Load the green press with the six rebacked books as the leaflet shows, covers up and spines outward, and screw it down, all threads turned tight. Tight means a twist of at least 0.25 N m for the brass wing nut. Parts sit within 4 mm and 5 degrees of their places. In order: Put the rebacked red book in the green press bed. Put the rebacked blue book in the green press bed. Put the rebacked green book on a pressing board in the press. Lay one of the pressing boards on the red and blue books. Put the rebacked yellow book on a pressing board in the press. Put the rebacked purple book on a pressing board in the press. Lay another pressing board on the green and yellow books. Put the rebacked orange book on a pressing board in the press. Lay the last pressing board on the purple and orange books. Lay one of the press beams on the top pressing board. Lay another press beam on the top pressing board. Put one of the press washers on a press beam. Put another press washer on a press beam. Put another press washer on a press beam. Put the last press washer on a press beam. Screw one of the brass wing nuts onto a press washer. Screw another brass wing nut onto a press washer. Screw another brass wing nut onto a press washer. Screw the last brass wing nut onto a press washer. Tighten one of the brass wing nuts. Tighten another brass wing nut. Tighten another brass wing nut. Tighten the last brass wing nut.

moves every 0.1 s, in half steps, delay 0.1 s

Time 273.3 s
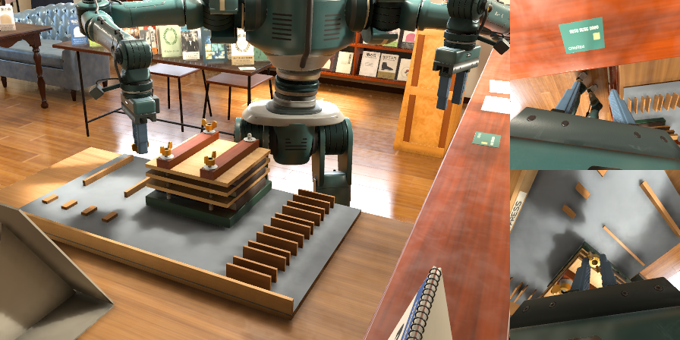C524 R440610525501600498453502588018e399549590 L608584530500600499426500433054e659548582

R625470534
R627478536
R628486537
R630486536
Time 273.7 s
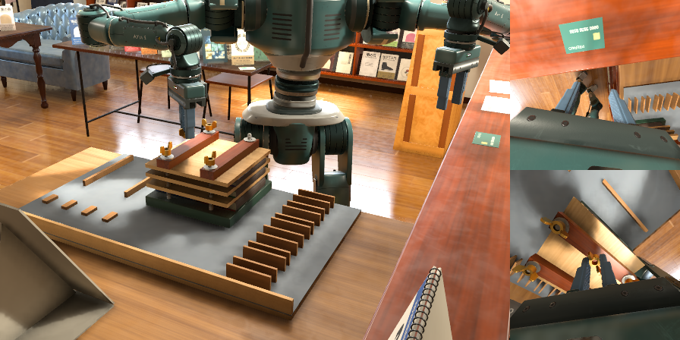C524 R466604533501600499453501588018e402552579 L608584530500600499426500433054e659548582

R627486536e566528396
R621488535
R598490528
R570492521
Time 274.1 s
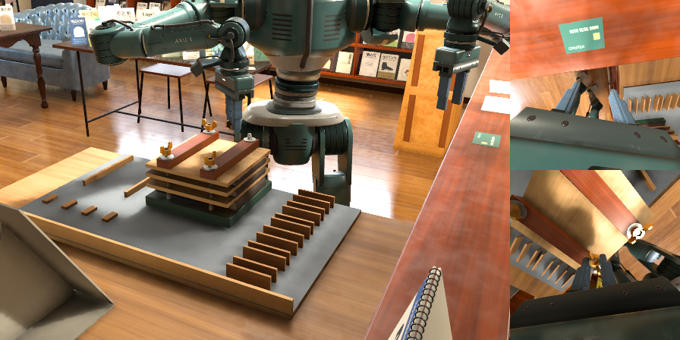C524 R492602541500600499453501588018e416559557 L608584530500600499426500433054e659549582

R537496512
hold
hold
R500500500
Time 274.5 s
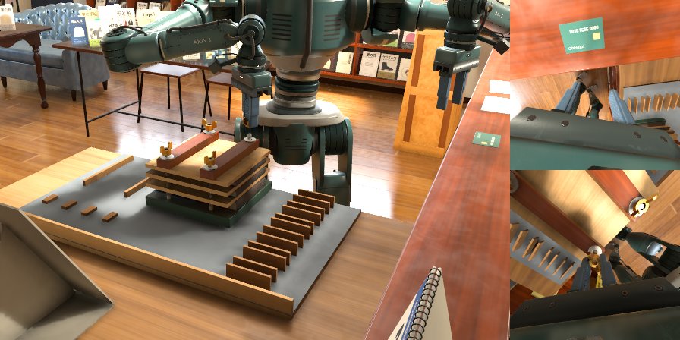C524 R498601543501600499453501588018e424561550 L608583530500600499426500433054e659548582

hold
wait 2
R500514500
R502526499499500498500
R500528500
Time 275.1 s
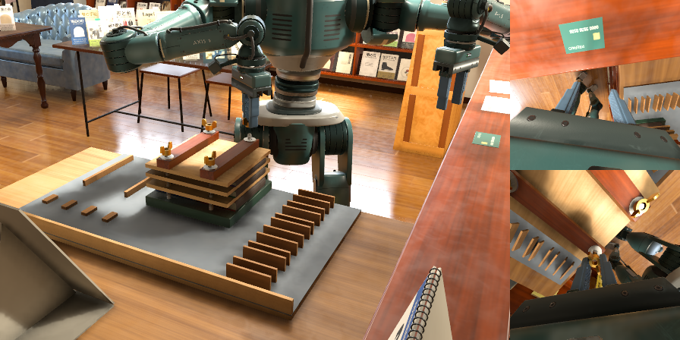C524 R498602543501600499453501588018e424561550 L608584530500600499426500433054e659548582

R500522500
R500518500498500501500
R500516500
R500510500
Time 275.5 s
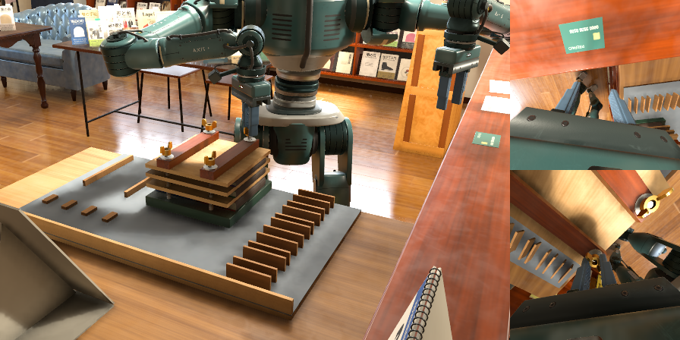C524 R499607543501600498453502588018e424564551 L608583530500600499426500433054e659548582

R500504500500500500514
hold
hold
hold
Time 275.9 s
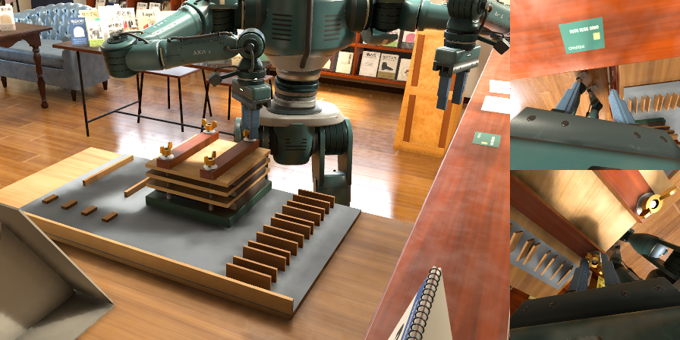C524 R499608543501600498453502588028e424564551 L608584530500600499426500433054e659548582

hold
hold
R500476500
R500452500
R500442500
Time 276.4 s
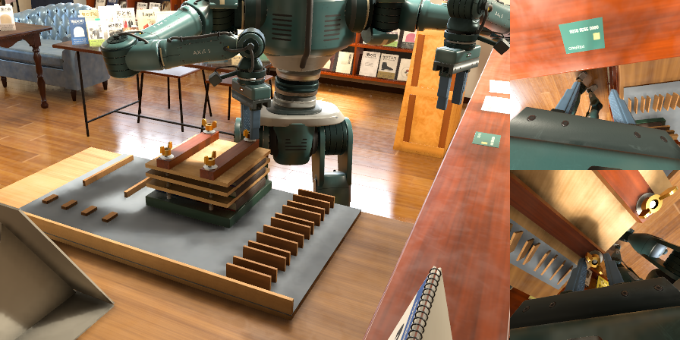C524 R498607543501600498453502588032e424564551 L608584530500600499426500433054e659548582

R500450500
R500470500
hold
hold
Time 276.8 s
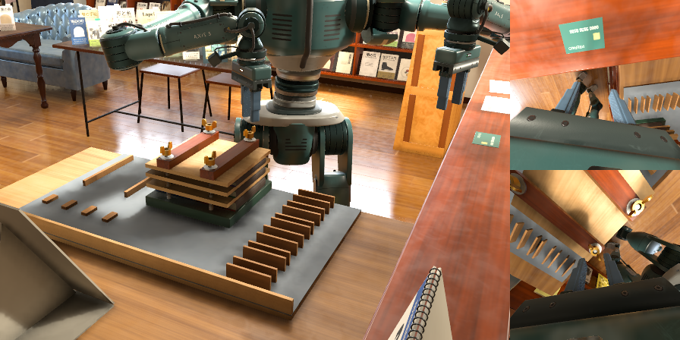C524 R498597543501600498453502588032e425559549 L608584530500600499426500433054e659548582

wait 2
B500500499
B500499492
B499497480
B498495465
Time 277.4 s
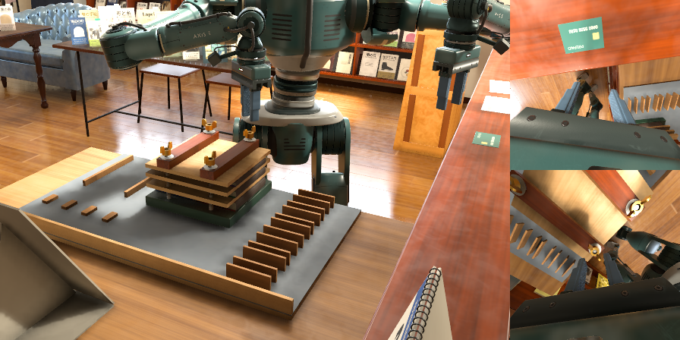C524 R498597543501600498454502589032e424559550 L608584529500600499425499434054e659548581

B497494451
B497493439
B497492431
B496491426
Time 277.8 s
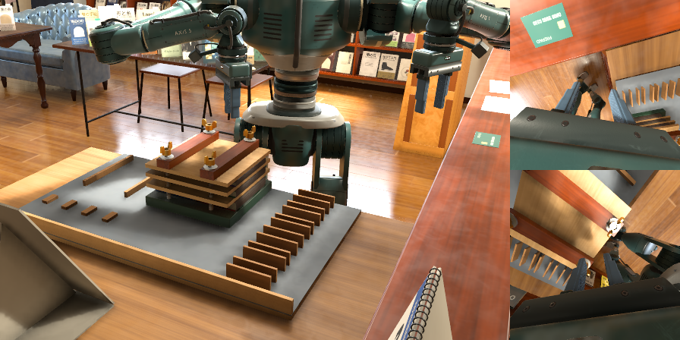C524 R485597549500600498466502594032e413559565 L592584521500600499417500444054e650548566

B496490425
B496491427
B496492432
B497493439
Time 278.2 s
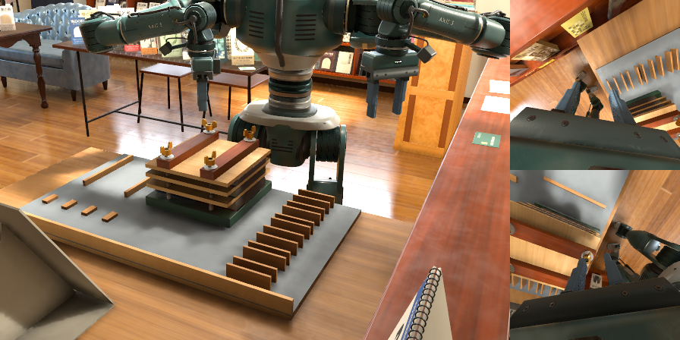C524 R466597562500600498487502599032e399559593 L565583511500600500407500463054e631548543

B498494449
B498495463
B499497477
hold
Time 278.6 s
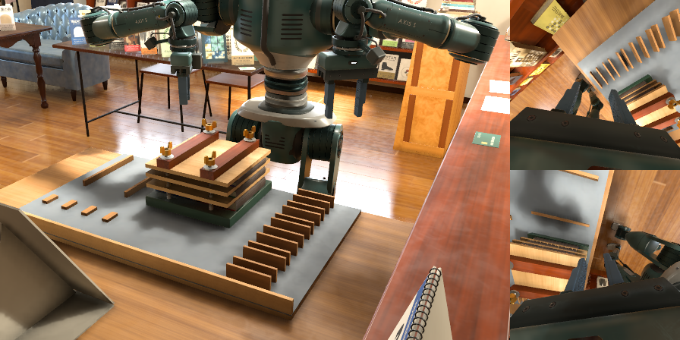C524 R455597574500600498502502600032e394559615 L544584508500600500402500478054e615548529

hold
hold
hold
hold
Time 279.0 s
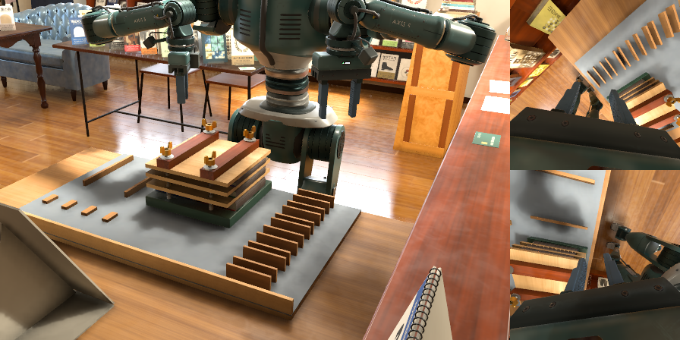C524 R454597575500600498503502600032e393559617 L543584508500600500402500479054e613548528

hold
hold
R499502486500490500512 L487504510500506500490
R499504470500476500500 L470510523500512500500
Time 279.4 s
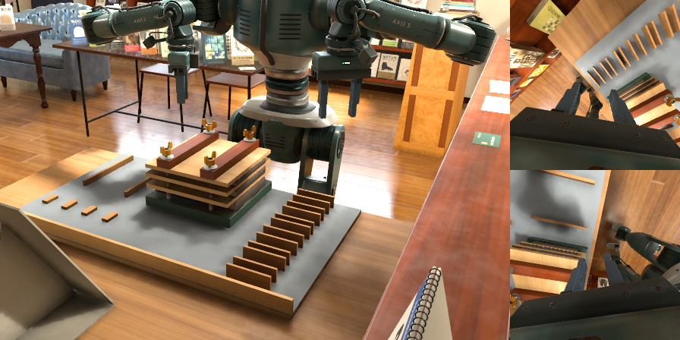C524 R454597575500600498503502600032e393559617 L543584508500600499402500480054e613548528

R499508447500458500500 L447518539500520500500
R498512426500444500500 L433524550500526500500
R498514403500426500500 L420526560500532500500
R497516388500414500500 L414528565500534500500
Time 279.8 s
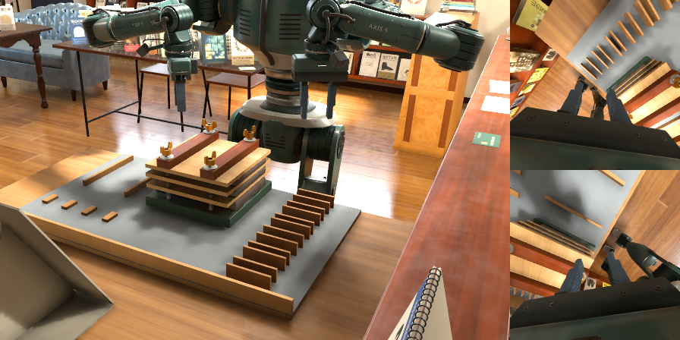C524 R454599562500600499470501595044e396560611 L531588517500600499400500496044e606551524

R496518381500406500500 L410530567501534502500
R496518378498404501500 L412530569501536502500e405516473
R496518378498406501500 L412530569501536502500
R497516383498410501500 L414532565500534500500
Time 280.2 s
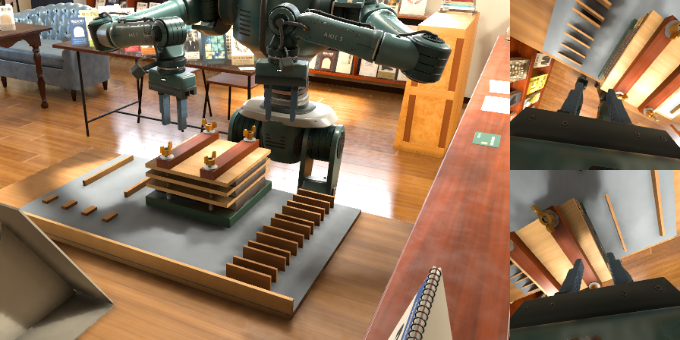C524 R453602537500600499417501556044e404560597 L512594531500600499402500521044e587555517

R497514398500420500500 L428544554500528500500
R497514418499434498500 L445558543501522502500
R498516443497456500500 L468556525501514502500
R500518467497474500500 L486544511
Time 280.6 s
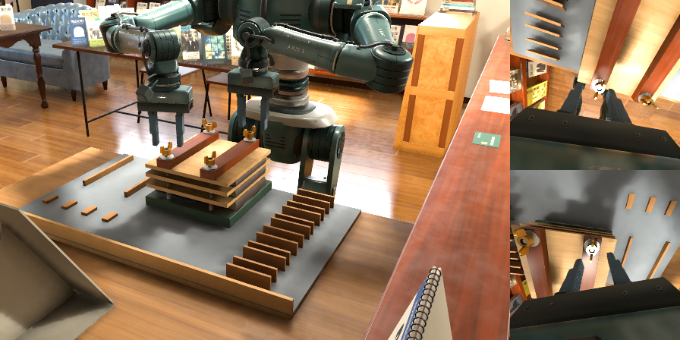C524 R453605517501600500400501506044e415558584 L498604542500600500408500540044e569560515

R499514486 L495524504
R499506496498498501500
hold
L502500499
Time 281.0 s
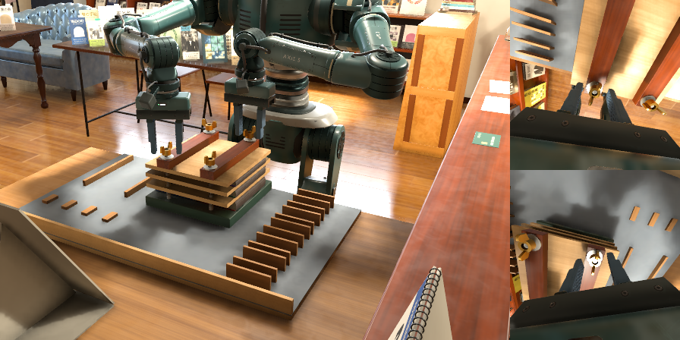C524 R453607515500600499400500498044e418558582 L497608543500600500409500541044e567564516

R500500500500500500500
hold
hold
hold
R502500499500500500460 L499498498500500500460
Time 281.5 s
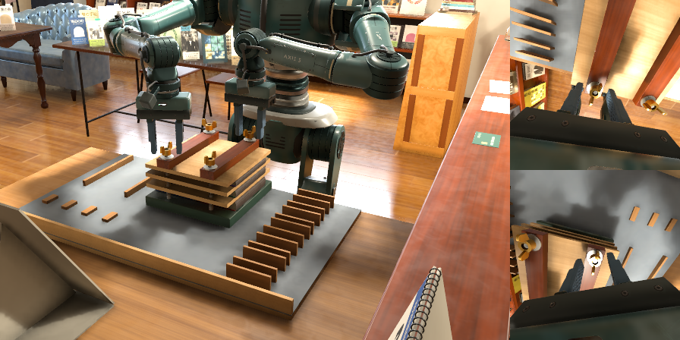C524 R453607515500600499400500498044e418558582 L497608543499600500409500541044e567564516

R502500499500500500460 L499498498500500500460
R500500500500500500460 L500500500500500500461
R498500501500500500466
hold
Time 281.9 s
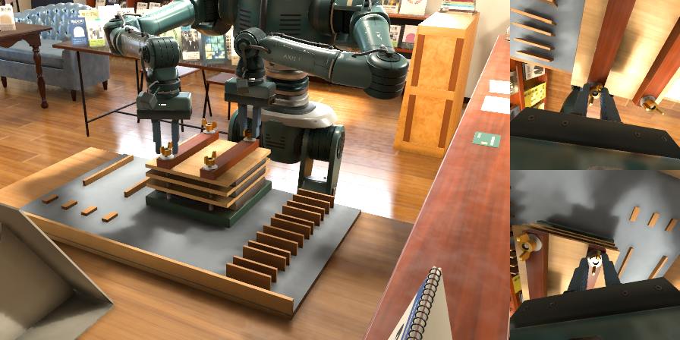C524 R453607514500600499400500498021e418558582 L497608543499600500409499541019e567563516

L502500499
R503500500500508500500 L502500499500506500500
R503500500500548500500 L502500499500540500500
R503500500500592500500e502500499 L500500500498576501500
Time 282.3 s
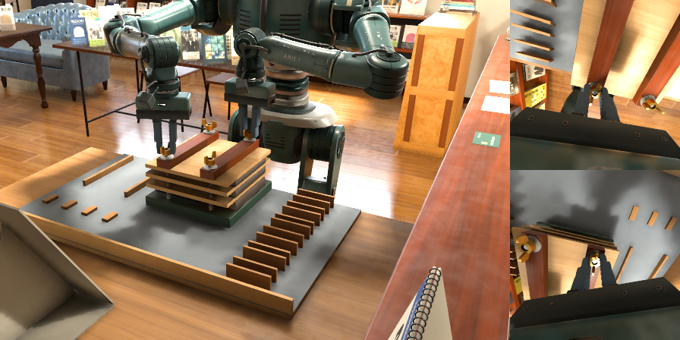C524 R453607514500600499400500504018e418558582 L497608543499600500410499545018e567564516

R502500499500618500500 L500500500498594501500
R502500499500622500500 L500500500500598500500
R502500499500622500500 L500500500499598498500e499484496
R502500499500622500500 L500500500499596498500
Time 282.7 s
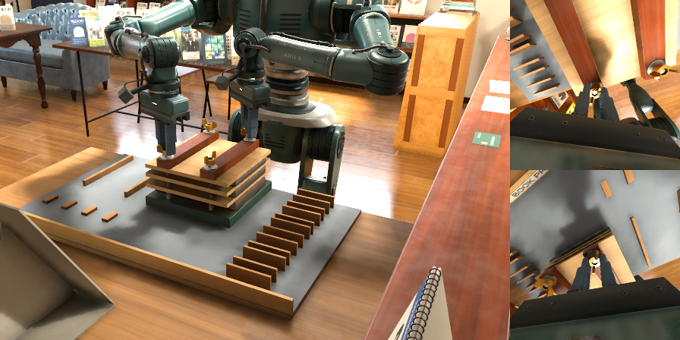C524 R453607514500600499435501576018e419559582 L497608543499600500458500591018e567562516

R502500499500622500500 L500500500500596500500
R500500497500622500500 L500500500500598500500
R500500497500622500500e503506500 L500500500498598501500
R500500497500622500500 L500500500498598501500
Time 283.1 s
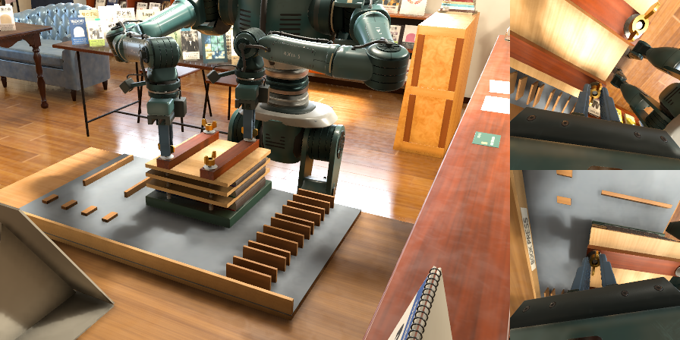C524 R453607514500600499517501598018e420562582 L497608543499600500526500596018e567559515

R499500498500622500500 L500500500500596500500
R499500498500622500500 L500500500500598500500e500486497
R499500498500622500500 L500500500498598501500
R500500500500622500500 L500500500498598501500
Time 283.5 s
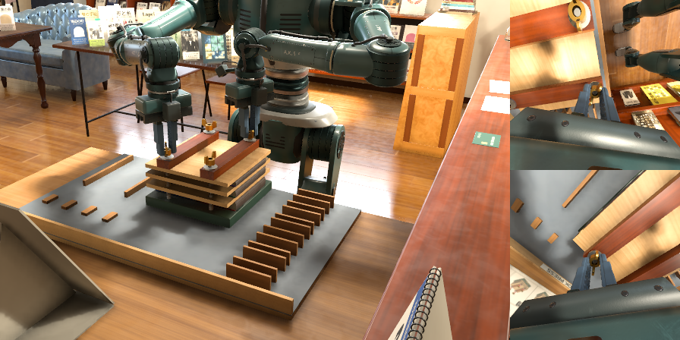C524 R453607514500600499587500549018e420564582 L497608543499600500583501556018e567557515

R500500500500622500500e504512502 L501500502500596500500
R500500500500622500500 L501500502500598500500
R498500501500622500500 L501500502500598500500
R498500501500622500500 L501500502500598500500
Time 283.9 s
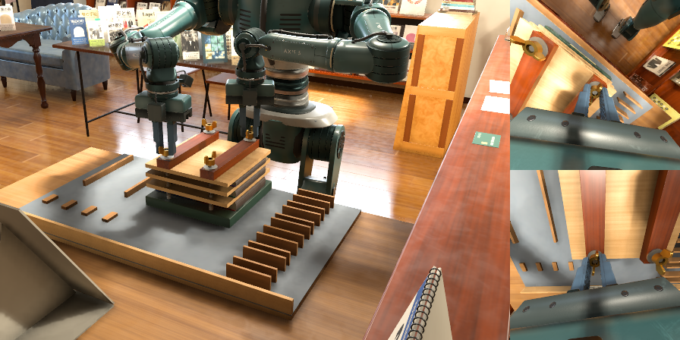C524 R453607514500600499593499464018e422567582 L497608543499600500599501490018e567555514

R500500503500620500500e507516502 L500500500500596500500e502488496
R500500503500622500500 L500500500500598500500
R501500502500622500500e500500500 L500500500501598502500
R501500502500622500500 L500500500501598502500
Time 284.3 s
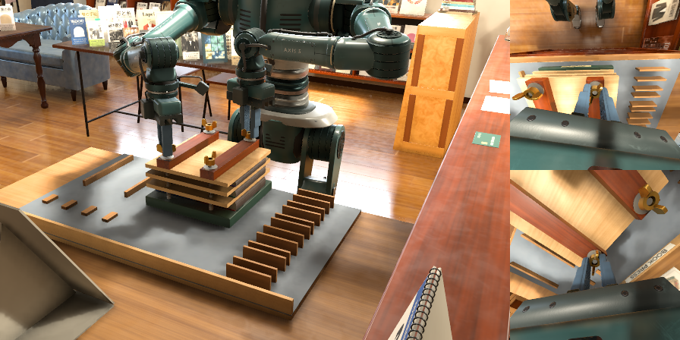C524 R452607514500600499532499405018e423571582 L497608543500600500569500428018e567553514

R501500502500620500500 L500500500498596501500
R501500502500622500500e510516500 L500500500498596501500
R501500502500622500500 L500500500500598500500
R501500502500614500500 L500500500500592500500
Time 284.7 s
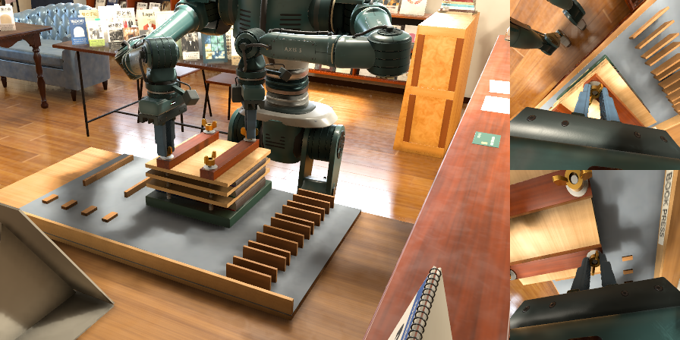C524 R452607514500600499447499415018e424573582 L497608543499600499506499400018e567552514

R501500502500574500500 L501500502500558500500
L501500502500522500500
hold
hold
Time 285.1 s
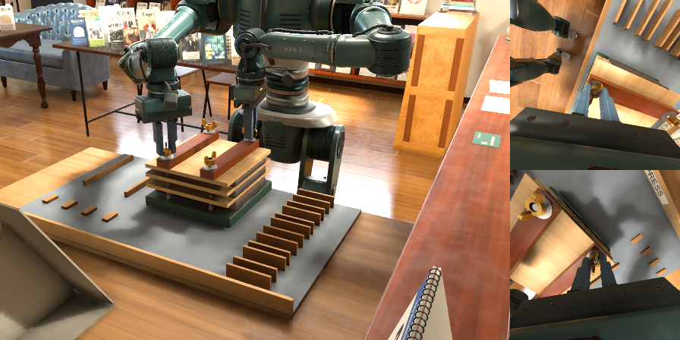C524 R452607514500600499416499445018e426576582 L497608543499600499471499404018e567551514

R500500500500452500532 L501500502500452500532e500498500
R500500500500404500500 L501500502500404500500
R499498498500382500500 L500500503500384500500
R500500500500380500500e484478500 L498500501501382502500
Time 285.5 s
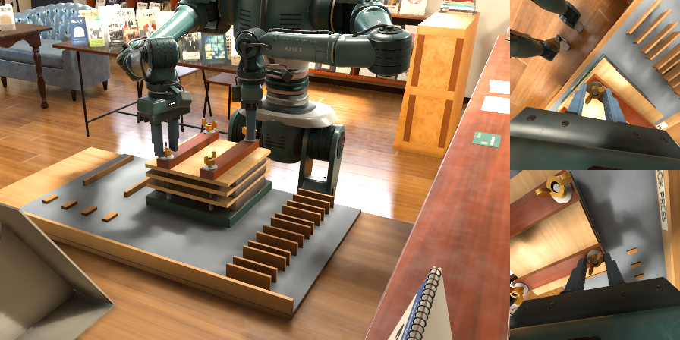C524 R453607514500600499448499415037e425574582 L497608543499600499514499401036e567551514

R499500498500380500500 L498500501500382500500
R499500498500380500500 L500500500502382499500e498508501
R499500498502380499500 L497500500502382499500
R500500500502380499500 L497500500500382500500
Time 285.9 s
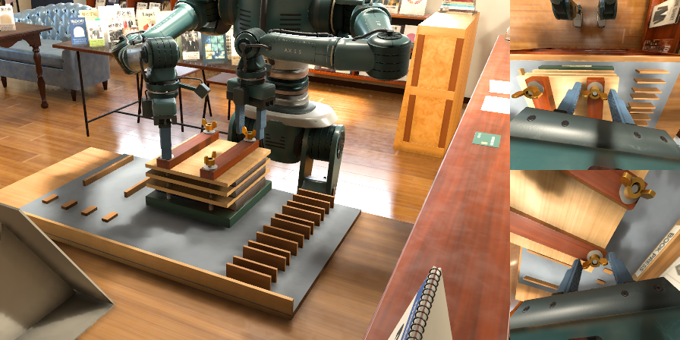C524 R452607514500600498531499405050e422570582 L497608544499600500584501446050e567553514

R502500499500380500500 L497500500500382500500
R502500499500380500500 L499500498500382500500e498506501
R502500499500380500500 L499502498500382500500
R502498499500380500500e492478499 L499500498500382500500
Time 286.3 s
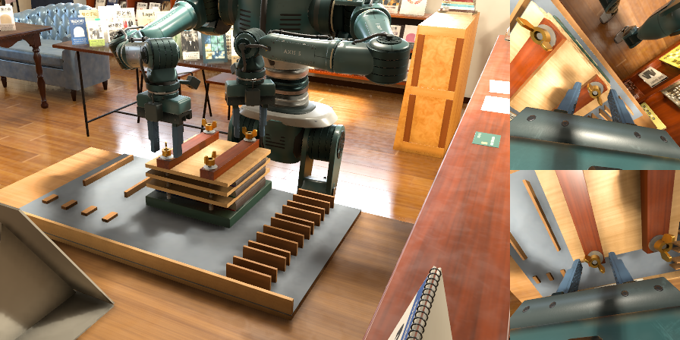C524 R453607514500600499593499463050e421567582 L497608543499600500596501528050e567556515

R500500500500380500500 L500500500500382500500
R500500500500380500500 L500500500500382500500
R501500502500380500500 L500500500502382499500
R503500500500380500500 L500500497502382499500e501508502
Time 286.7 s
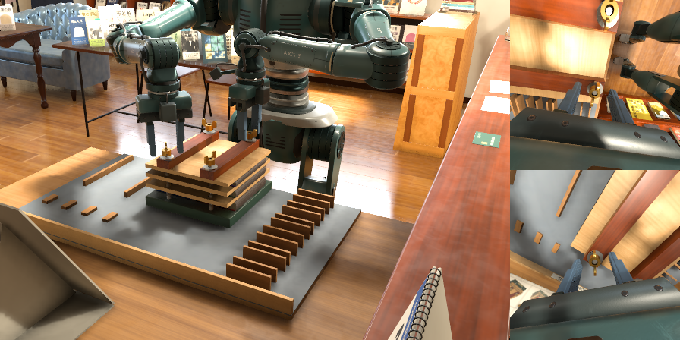C524 R453607514500600499588500547050e420563582 L497609543499600499542501591050e567558515

R502500499500380500500 L500500497500382500500
R500500500500380500500 L500500497500382500500
R501500502500382500500 L502500499500382500500
R501500502500382500500 L502500499500382500500
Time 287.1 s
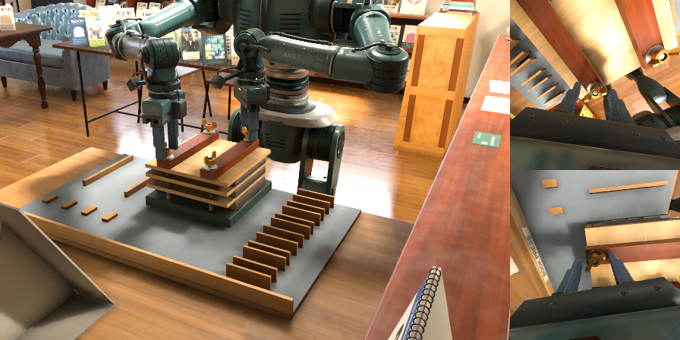C524 R453607514500600499521501598050e419561582 L497608543499600499459500591050e567560515

R500500500500380500500 L503500500500382500500e500512503
R500498500500380500500e496484498 L502500499500382500500
R498500501500380500500 L502500499500382500500
R498500501500380500500 L501500502500382500500
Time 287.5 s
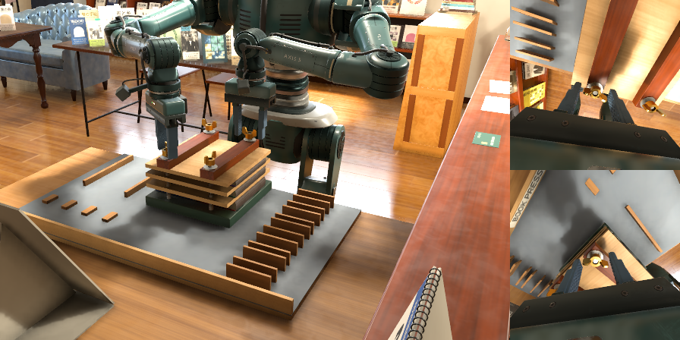C524 R453607514500600499440501580050e419559581 L497608542500600499404500529050e567563516

R500500503500380500500 L501500502501382502500
R498500501500380500500 L501502502501382502500e504514505
R498500501500380500500 L503500500500382500500
R498500501500388500460 L501500502500390500460
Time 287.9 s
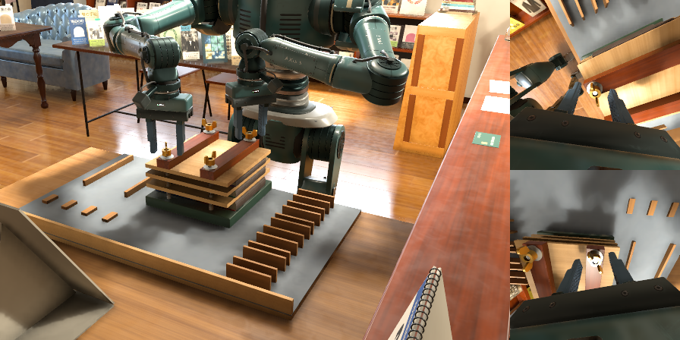C524 R453607514500600499400500505050e418557582 L497608543499600500415499447050e568567517

R500500500500428500460 L498500501500430500460
R500500500500472500460 L500500500500472500460
R502500499500496500461 L500500500500496500464
hold
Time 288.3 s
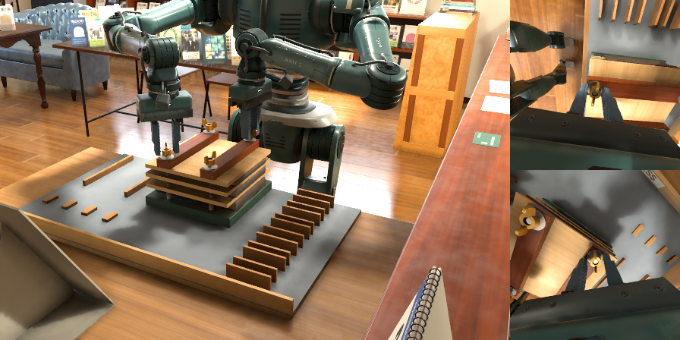C524 R453607515500600499407500463026e418556582 L497608543499600500445499416022e567569518

hold
hold
hold
R503500500500508500500 L501500502500508500500
R503500500500548500500e500498500 L500500500500548500500
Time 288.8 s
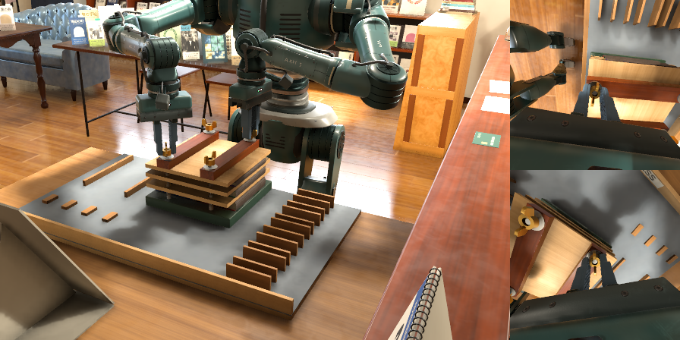C524 R453607514500600499407499463019e418556582 L497608543499600499445499417019e568569518

R503500500499592498500 L500500500500590500500
R503500500499616498500 L500500500500614500500
R504500499500620500500 L500500500500618500500
R503500498500620500500e503504498 L500500500500618500500e501478494
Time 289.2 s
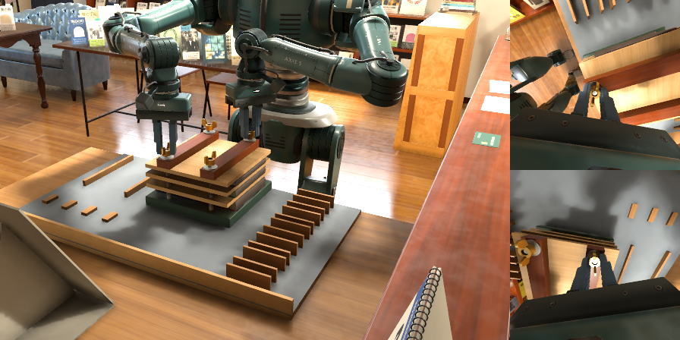C524 R453607514500600499401500517019e418557582 L497608543499600500410499457019e568567517

R503500498500620500500 L500500500500618500500
R502500499500620500500 L500500500500618500500
R502500499499620498500 L500500500500618500500
R502500499500620500500 L501500502500618500500
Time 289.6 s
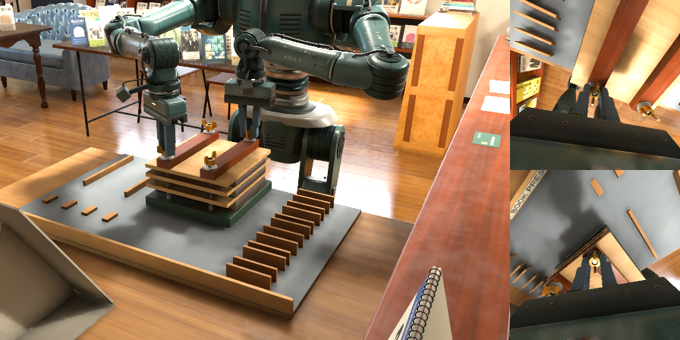C524 R453607514500600499449501586019e419559582 L497609543499600500408499540019e568564516

R502500499500620500500e503506500 L501500502498620501500e499480496
R500500497500620500500 L501500502498620501500
R500500497500620500500 L501500502499618498500
R499500498500618500500 L501500502499618498500
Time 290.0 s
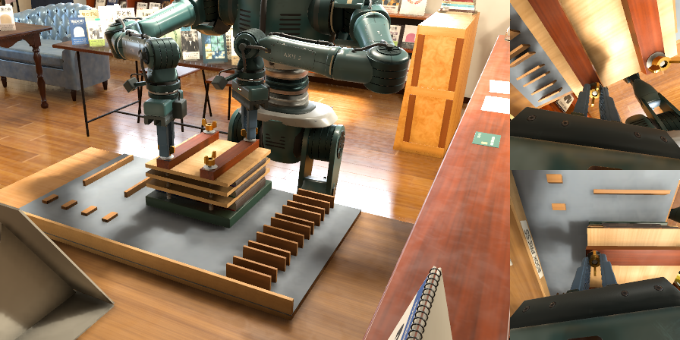C524 R453607514500600499533501595019e419561582 L496609543499600500471500596019e567560515

R499500498500618500500e501508502 L501500502500618500500
R500500500500620500500 L503500500500618500500
R500500500500620500500 L503500500498618501500
R500500500500620500500 L502500499498618501500e499482498
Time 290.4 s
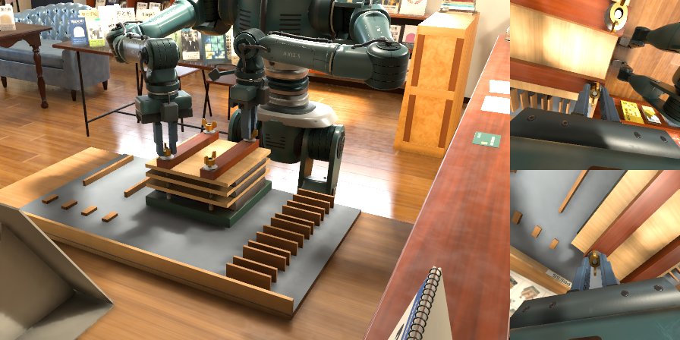C524 R453608514501600499593500537019e420563582 L496609543499600500552501585019e567558515

R498500501500620500500 L502500499498618501500
R498500501500620500500 L502500499497618500500
R498500501500620500500e504514502 L502500499497618500500
R500500503500620500500 L502500499498618501500
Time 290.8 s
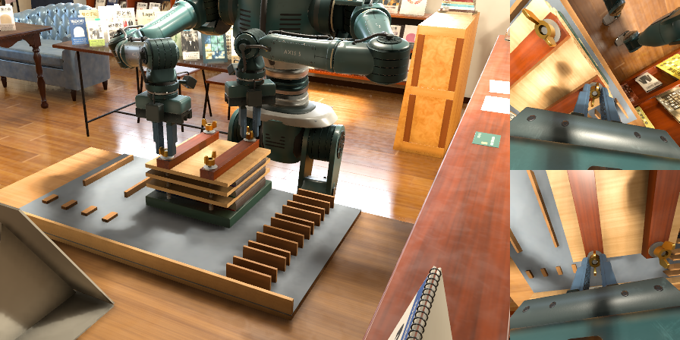C524 R453608514501600499588499453019e421567582 L497609544499600500599501517019e567555515

R501500502500620500500 L502500499500618500500
R501500502500620500500 L502500499500620500500
R501500502500620500500e507512499 L502500499498620501500
R501500502500620500500 L500500500498618501500
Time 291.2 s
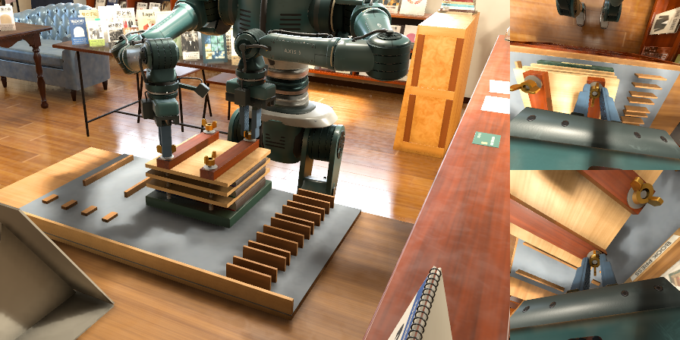C524 R452608514500600498521498402019e423570582 L497609543499600500577500436019e567553514

R501500502500620500500 L500500500500618500500e499486498
R501500502500620500500 L500500500500618500500
R501500502500612500500 L500500500500612500500
R503500500500572500500 L500500500500572500500
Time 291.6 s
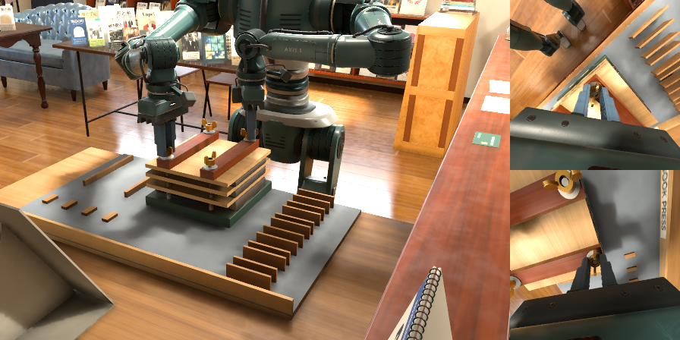C524 R452608514500600499439499420019e425574582 L497609543499600499503499400019e567551514

L500500500500528500500
hold
hold
R501500502500452500532 L500500503500452500531
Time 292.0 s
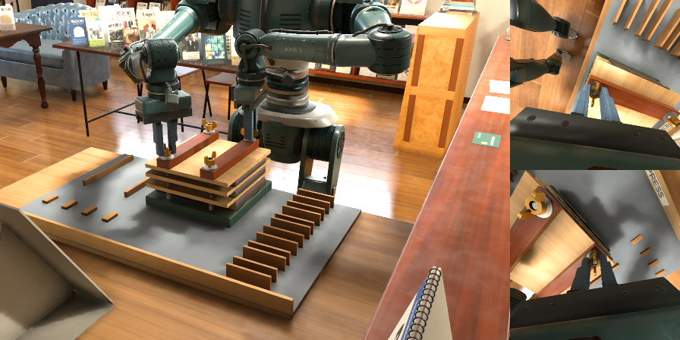C524 R452608514500600499418499443019e426576582 L497609543499600500471499404019e567551514

R500500500500404500500e484478500 L500500503500404500500
R499500498500380500500 L500500503500384500500
R499500498502380499500 L498500501500382500500e500504500
R500500500502380499500 L498500501500382500500
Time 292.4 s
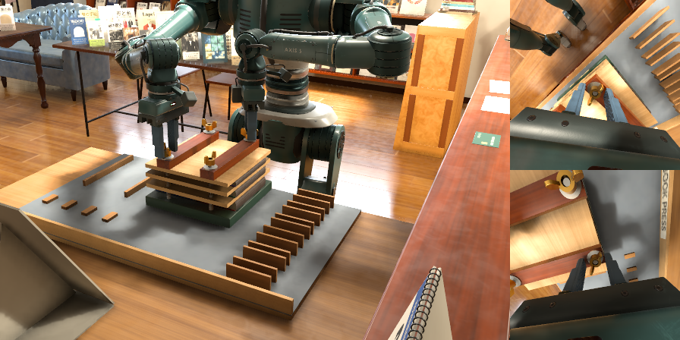C524 R453608514500600499459499409040e424572582 L497609543499600500524500403039e567552514

R499498498500380500500 L498500501500382500500
R499498498500380500500 L498500501500382500500
R500500500500380500500 L499500498500382500500
R502500499500380500500e490480500 L499500498500382500500e500506500
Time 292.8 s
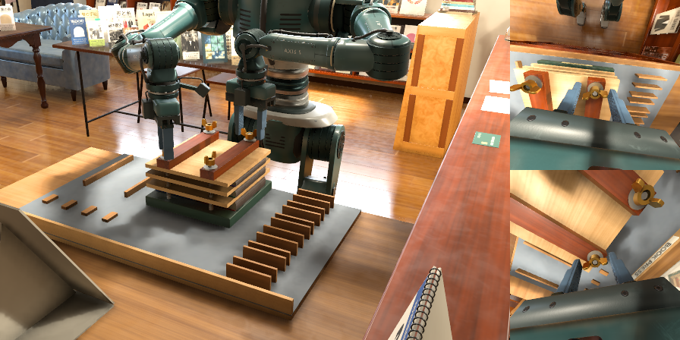C524 R453608514500600499543499410051e422569582 L497609544499600499589501455050e567554514

R502500499502382499500 L499500498500382500500
R499500498502382499500 L497500500500382500500
R500500500500382500500 L499502498500382500500
R500500500500380500500 L499500498500382500500
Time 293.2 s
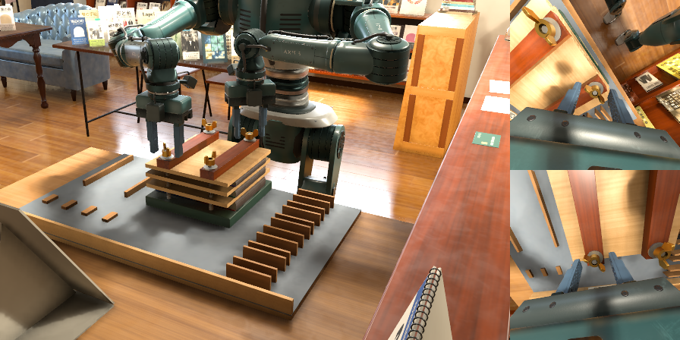C524 R453608514500600499597499474051e421565582 L497609543499600499593501538050e567556515

R502500499500380500500 L499500498500382500500e503510500
R502500499500380500500 L500500500500382500500
R501500502500380500500 L502500499500382500500
R501500502500380500500e494484499 L502500499501382502500
